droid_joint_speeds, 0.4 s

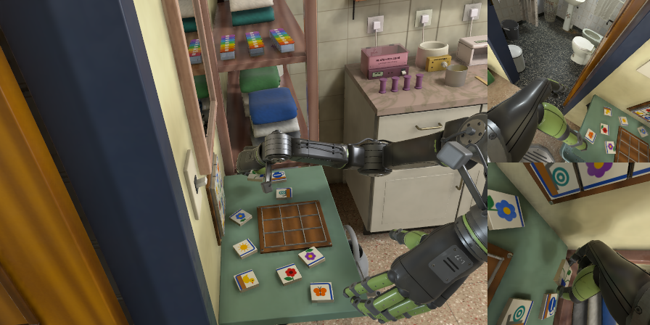R joints 34 49 -13 90 6 -92 10, 503 -564 61, -23 -54 -81, 91 -41 1, 28, tips 14 16 125, 15 74 125, 6 44 65, -10 41 57, -21 41 52. L joints 108 39 -71 136 76 -94 155, 389 38 285, 29 -69 -66, -77 -58 27, 96, tips 15 12 123, 21 -106 124, 4 -106 125, -13 -107 122, -28 -104 102. Torso joints 396. Base. Camera 574 414 738, -3 -84 -54, -99 12 -12

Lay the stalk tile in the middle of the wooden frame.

[-0.32, -0.01, -0.06, 0.87, 0.07, -0.36, 0.13, 0.87, 0.000, 0.000, 0.000, 0.000, 0.000, 0.000, 0.000, 0.003, -0.004, -0.002, 0.002, -0.001, 0.000, 0.000, 0.000, 0.00, 0.00, 0.00, 0.00, -0.01, 0.00, 0.00, 0.00, 0.000, 0.000, 0.000, 0.000, 0.000, 0.000, 0.000, 0.000, 0.000, 0.000, 0.000, 0.000, 0.000, 0.000, 0.000, 0.001, 0.000, 0.000, 0.000]
